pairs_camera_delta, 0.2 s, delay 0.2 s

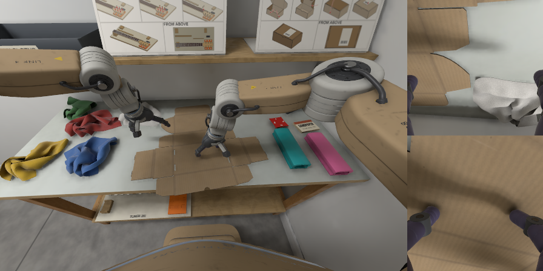R 22 64 594, -13 48 87, -86 37 -34, 78, tips 0 -48 146, 0 47 146. L -227 -35 582, -1 32 95, -99 15 -7, 126, tips 0 75 146, 0 -74 147. Base. Head -3 49. Camera 1309, 0 -66 -75

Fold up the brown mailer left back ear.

R: position x=+1 y=+5 z=+5 rotation rx=-0.3 ry=+0.1 rz=-0.1 grip=+5 thumb thumb_x=+0 thumb_y=-2 thumb_z=+0 index index_x=+0 index_y=+3 index_z=+1 | L: position x=+4 y=+5 z=+7 grip=-29 thumb thumb_x=+0 thumb_y=-17 thumb_z=+0 index index_x=+0 index_y=+20 index_z=+0 | base forward=+0 left=+0 turn_left=+0.0
